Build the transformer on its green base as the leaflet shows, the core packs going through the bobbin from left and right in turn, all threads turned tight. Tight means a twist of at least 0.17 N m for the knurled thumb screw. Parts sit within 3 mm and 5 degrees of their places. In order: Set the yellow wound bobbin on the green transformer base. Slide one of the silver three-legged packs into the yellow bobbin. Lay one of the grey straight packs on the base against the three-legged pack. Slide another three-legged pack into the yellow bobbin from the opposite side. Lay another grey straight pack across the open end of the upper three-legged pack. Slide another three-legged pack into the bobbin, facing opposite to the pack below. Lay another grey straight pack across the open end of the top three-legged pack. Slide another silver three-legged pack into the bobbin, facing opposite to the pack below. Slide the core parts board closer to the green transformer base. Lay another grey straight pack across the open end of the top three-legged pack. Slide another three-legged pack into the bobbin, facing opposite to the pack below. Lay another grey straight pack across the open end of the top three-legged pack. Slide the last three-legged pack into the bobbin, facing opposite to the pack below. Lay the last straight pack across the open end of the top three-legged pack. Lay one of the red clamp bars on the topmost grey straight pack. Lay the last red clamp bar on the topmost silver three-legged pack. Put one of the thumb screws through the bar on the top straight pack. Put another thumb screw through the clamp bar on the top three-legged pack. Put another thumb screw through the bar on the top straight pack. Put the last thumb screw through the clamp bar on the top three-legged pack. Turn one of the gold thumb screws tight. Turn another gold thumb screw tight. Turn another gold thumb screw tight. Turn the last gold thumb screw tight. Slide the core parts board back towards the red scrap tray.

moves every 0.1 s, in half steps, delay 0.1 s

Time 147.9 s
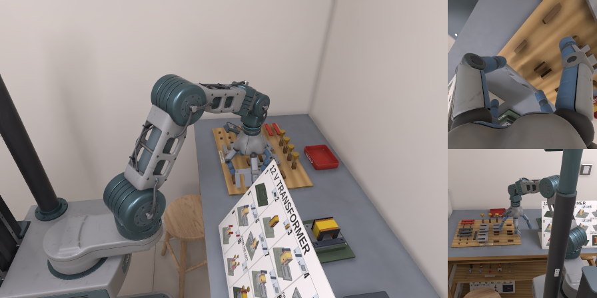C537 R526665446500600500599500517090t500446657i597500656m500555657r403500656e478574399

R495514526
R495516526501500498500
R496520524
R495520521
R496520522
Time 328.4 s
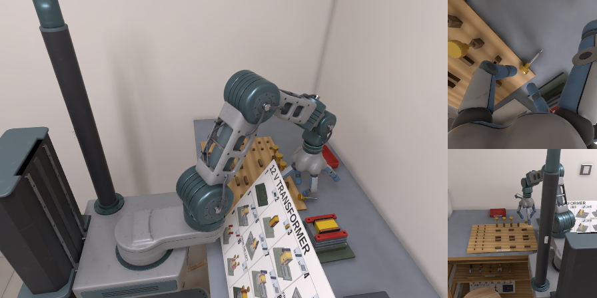C537 R572670429500600500520500402036t500472657i624500638m500527657r376500638e518569395

R498508499
R500506500500502500500
R500506500
R500504500
R500504500
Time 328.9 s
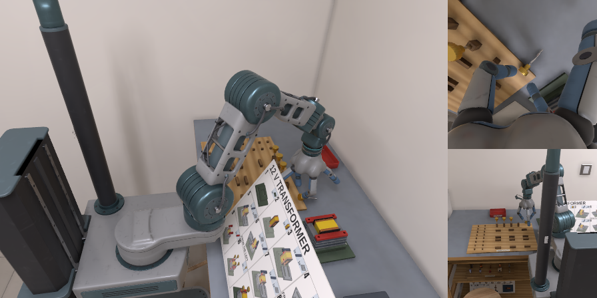C537 R571671429500600500519500402036t500472657i624500638m500527657r376500638e519570395

hold
R500502500
R500502500
hold
hold
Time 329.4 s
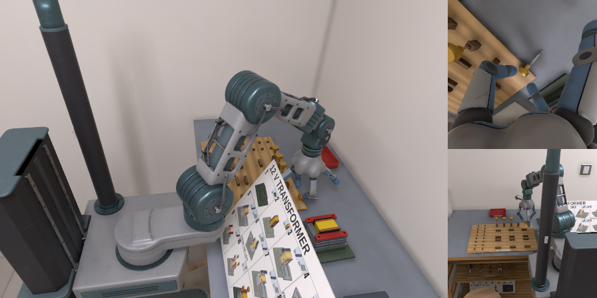C537 R571672429500600500519500402036t500472657i624500638m500527657r376500638e519570395

R500500500
hold
R500502500
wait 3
R501512498
R503524499
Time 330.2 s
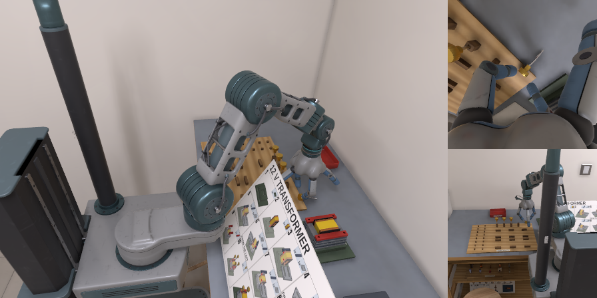C537 R571673429500600500519500402036t500472657i624500638m500527657r376500638e520570396

R503530499
R500528500
R498522499
R498514499
R500506500
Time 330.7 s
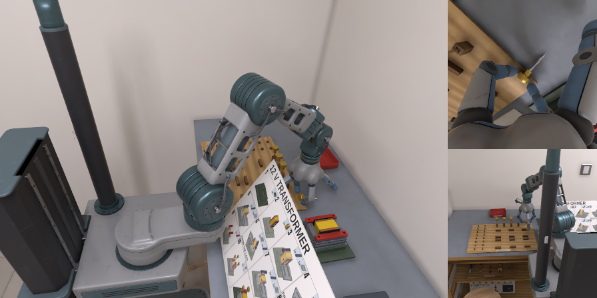C537 R572679429500600500519500402036t500472657i624500638m500527657r376500638e522572397

hold
hold
Rt500505500m500494500
Rt500511500m500488500
Rt500511500
Rt500504500m500498500
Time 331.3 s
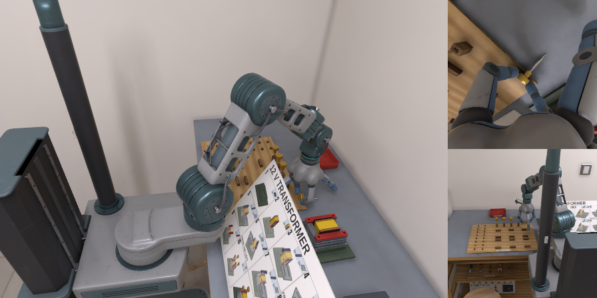C537 R572680429500600500519500402023t500479657i624500638m500521658r376500638e522572397

Rt500498499i499500502m500500498r502500502
Ri498500502r503500503
Rt500502499i497500503m500495498
Ri496500503r501500501
Rm500497500
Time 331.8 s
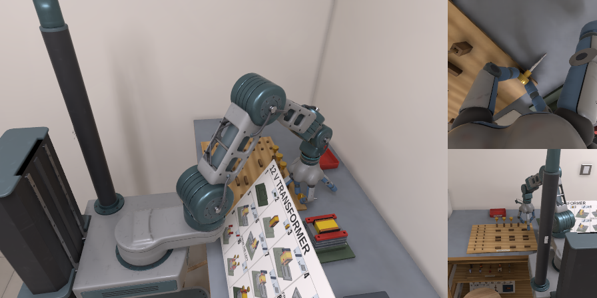C537 R572680429500600500519500402021t500479657i621500640m500520657r379500641e522572397

Ri498500502
Rm500497499
hold
hold
Ri501500499
hold
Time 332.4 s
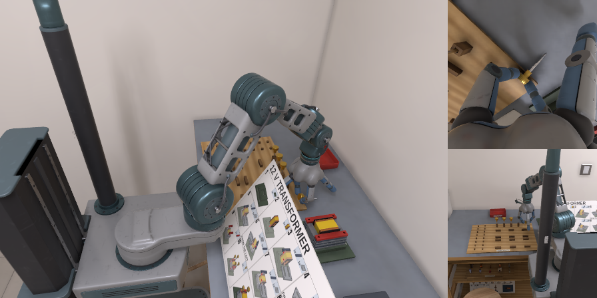C537 R572680429500600500519500402021t500480657i620500642m500520658r379500641e522572397

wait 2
R500496500i499500501
R500490500
R500480500
R500472500i501500499
R500468500499500502500
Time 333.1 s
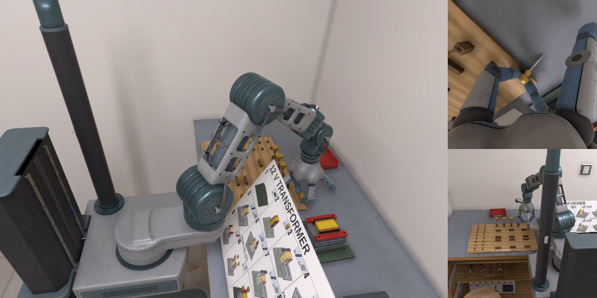C537 R572678429500600500519500402021t500480658i620500642m500520658r379500641e521571397

R500468500
R500468500i499500500m500496499
R500468500
R500468500
R500468500
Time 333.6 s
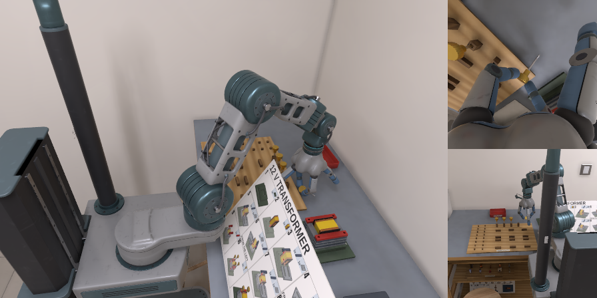C537 R572669429500600500519500402021t500480658i620500642m500520658r379500641e518569395

R500468500
R500470500
R500474500
R500480500
R500488500
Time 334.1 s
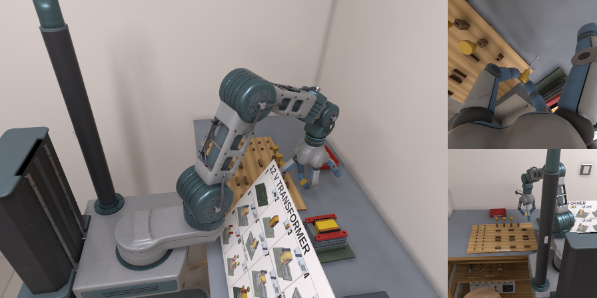C537 R572661429500600500519500402021t500480658i619500642m500520658r379500641e515568394

R500494500
hold
hold
hold
R500488500
R501474496
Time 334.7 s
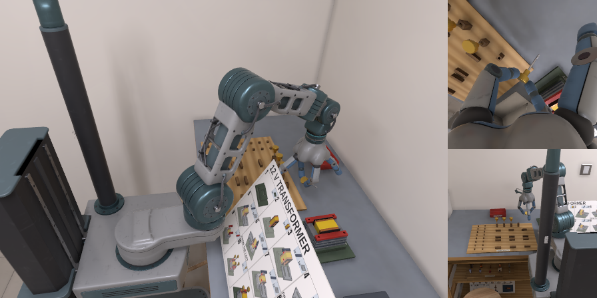C537 R572660429499600500519500402021t500480658i619500642m500520658r379500641e515567394

R503456484501490498500
R507444468500478500500
R512440443500460500500
R516446419500446500500
R519458403500436500500
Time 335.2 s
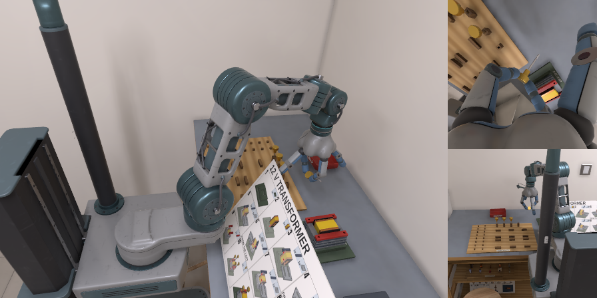C537 R573648423500600500534500406021t500480658i619500642m500520658r379500641e512566388

R521468397499432502500
R521478397497430501500
R522484395498430499500
R522492395500428500500
R522496395500428500500e508504441
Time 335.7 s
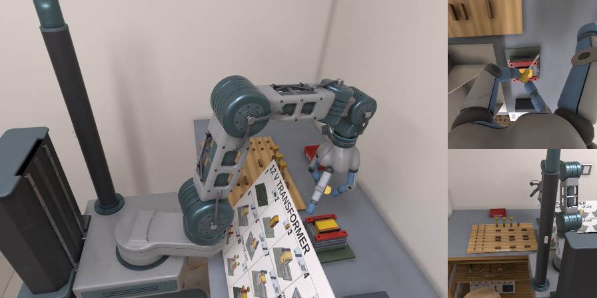C537 R579640396500600500582500443021t500480658i619500642m500520658r379500641e511564373

R522504395500430500500
R521510399498432499500
R519518411498438499500
R515526427498448499500
R511542451500466500500
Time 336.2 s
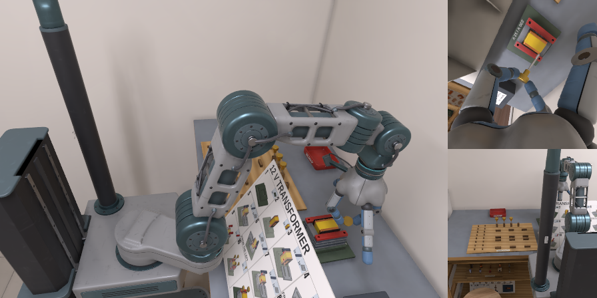C537 R585643367500600500600500507021t500480658i619500642m500520658r379500641e514566358

R506554472500482500500
R501558490498492499500
R501552498
R500538500
R500522500
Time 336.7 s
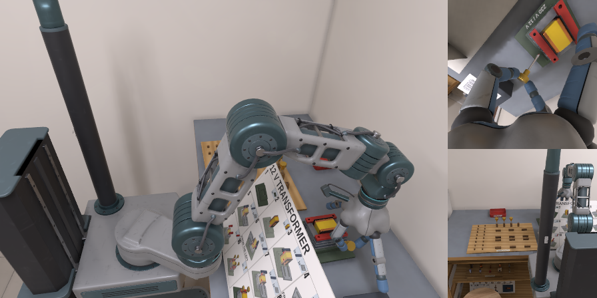C537 R586655362500600499598500520021t500480658i619500642m500520658r379500641e517568356

R500512500
R500506500
hold
hold
hold
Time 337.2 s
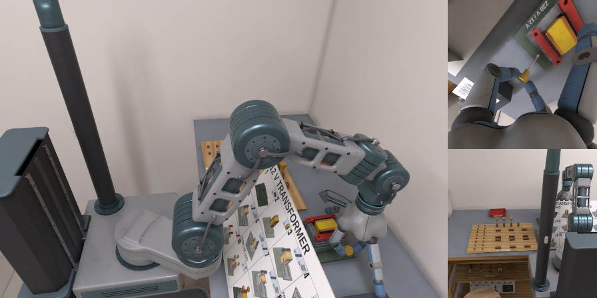C537 R586659362501600499598500519021t500480658i619500642m500520658r379500641e518568356

R499498510
R496498518502500501500
R495500526
R494500528
R494500530
R494500530
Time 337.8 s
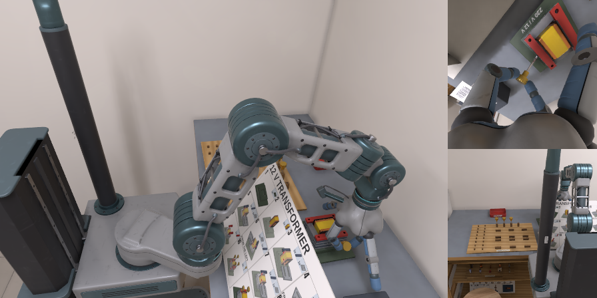C537 R585659367500600500598500519021t500480658i619500642m500520658r379500641e517568359

R494500528500498500500
R495500526
R494500528t500501500
R495500521t500504501i505500496m500497501r497500497
hold
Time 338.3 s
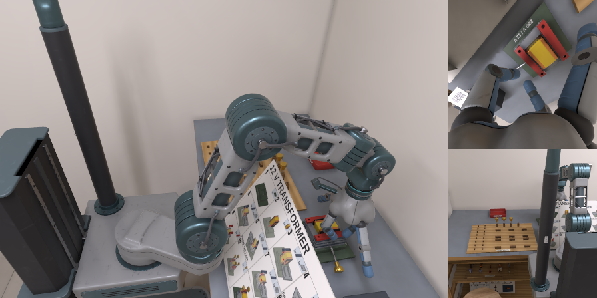C537 R583659374500600500598500520016t500482657i619500642m500516657r379500641e517567361

R499500502t500504500
R500500500t500502499i501500500m500497499r500500499
Rt500501500i501500500m500499500r500500499
hold
Rr499500500
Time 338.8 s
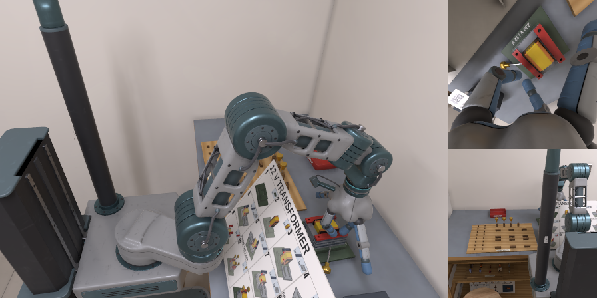C537 R583659375500600500598500520008t500486657i624500638m500513657r377500638e517567362

Rr501500501
Rr500500501
hold
R501500496
R500500494
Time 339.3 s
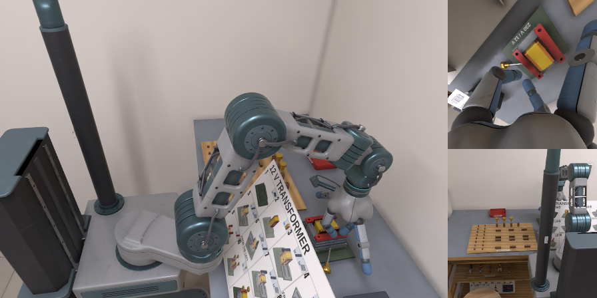C537 R583659375500600500598500520008t500486658i624500638m500513658r376500638e517567362

R500492494
R501482496
R501470498
R500460500
R499454502
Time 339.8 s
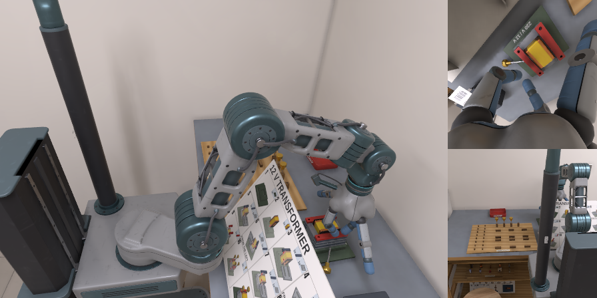C537 R583655374500600500598500520008t500486658i624500638m500513658r376500638e516567361

R499454502
R500468500
hold
R500498500
hold
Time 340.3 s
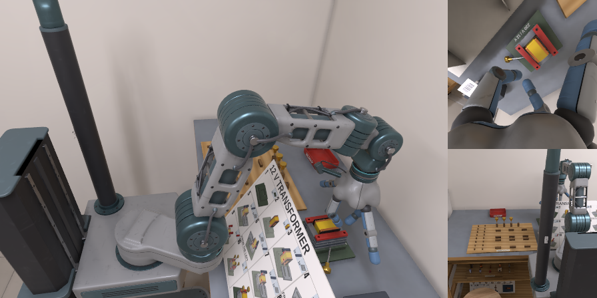C537 R583646374500600500598499520008t500486658i624500638m500513658r376500638e513566361

hold
R500492500
R500486500500502500500
R504482501500518500500
R505480504500540500500
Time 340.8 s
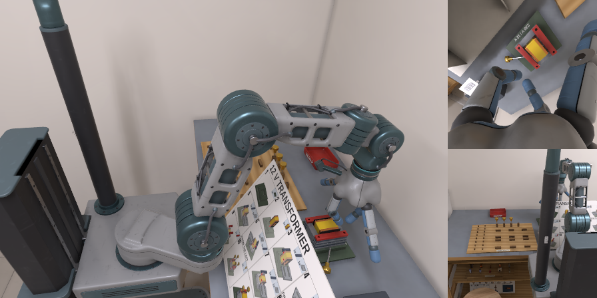C537 R583644374500600500598500518008t500486658i624500638m500513658r376500638e513566361

R510484508500568500500
R512490513500590500500
R514496514500606500500
R514498514500614500500
R514500514500616500500
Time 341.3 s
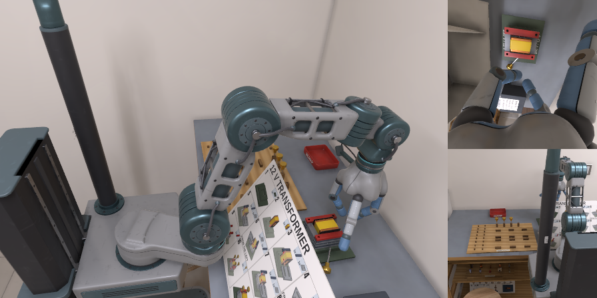C537 R587641377500600500578500438008t500486658i624500638m500513658r376500638e516566367

R514502515500616500500
R514504515500616500500
R514506514501614498500
R512508513501604498500e512504513
R511510510500590500500
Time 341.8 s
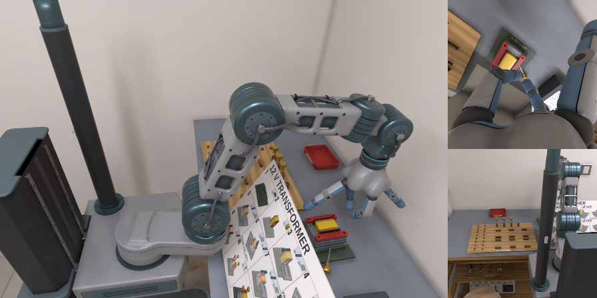C537 R590642381500600500495500400008t500486658i624500638m500513658r376500638e518567372

R510510508500570500500
R508510507500552500500
R502510505500532500500
R502510501500518500500
R500506500501508498500
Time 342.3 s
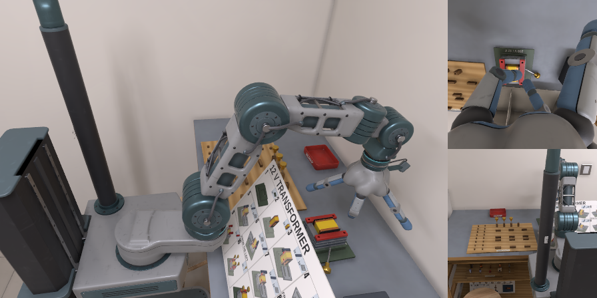C537 R592645382500600500447500415008t500486658i624500638m500513658r376500638e521568375

R500504500501504498500
R500502500
hold
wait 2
Rt500496501i499500501m500504501r501500501
Rt500483506i492500507m500517506r508500507
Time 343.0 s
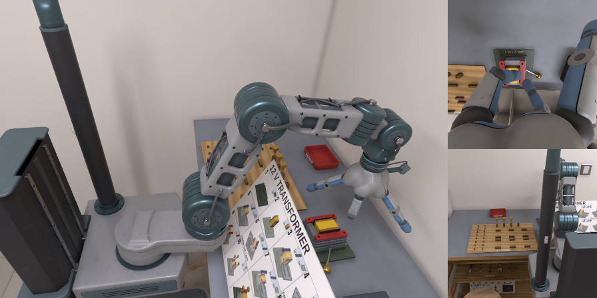C537 R592646382500600500445500417008t500486658i624500638m500513658r376500638e521568375

Rt500453507i486500511m500552507r514500511
Rt500433501i479500515m500562504r521500515
Rt500442495i475500514m500556497r524500514
Rt500465493m500535494
Rt500484495m500518495
